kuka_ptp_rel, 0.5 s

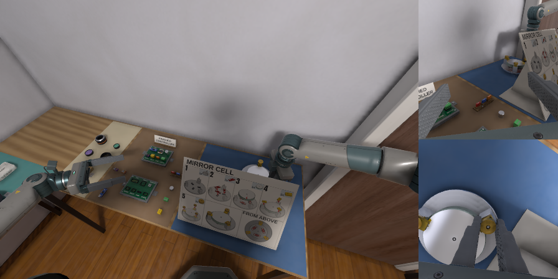R joints 64 46 -95 101 -113 71 143, 545 -265 836, 0 0 -100, -99 -13 0, 24. L joints -9 55 -5 89 -38 61 -87, 503 378 971, 43 -89 -16, -86 -46 22, 128. Torso joints 845. Base. Camera 134 5 1569, 67 3 -74, 5 -100 0

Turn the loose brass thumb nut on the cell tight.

R: PTP_REL {A1 4.30, A2 -0.46, A3 -6.26, A4 -0.02, A5 1.88, A6 -3.28, A7 -39.88}
R: GRIP(38.8)
L: PTP_REL {A1 -0.02, A2 0.08, A3 0.04, A4 0.13, A5 0.03, A6 -0.07, A7 0.11}
SET_torso({t1 -1.0})
